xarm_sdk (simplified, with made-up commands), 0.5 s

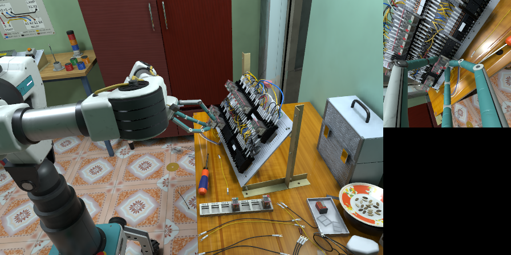R 580 146 117, 79 11 -61, -60 -9 -79, 19, tips 0 -30 200, 7 5 201, -7 5 201. Base. Camera 563 -655 672, -4 82 -57, 99 -2 -11
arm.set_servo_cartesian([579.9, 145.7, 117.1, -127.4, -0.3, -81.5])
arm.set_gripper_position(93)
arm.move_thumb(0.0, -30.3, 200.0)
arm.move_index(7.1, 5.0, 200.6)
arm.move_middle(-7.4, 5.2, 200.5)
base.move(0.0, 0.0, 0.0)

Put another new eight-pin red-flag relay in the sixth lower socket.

arm.set_servo_cartesian([610.7, 152.1, 92.3, -128.1, 0.5, -81.8])
arm.set_gripper_position(23)
arm.move_thumb(0.0, -17.0, 197.0)
arm.move_index(0.2, -3.5, 197.2)
arm.move_middle(0.1, -3.9, 196.5)
base.move(0.0, -0.1, 0.0)
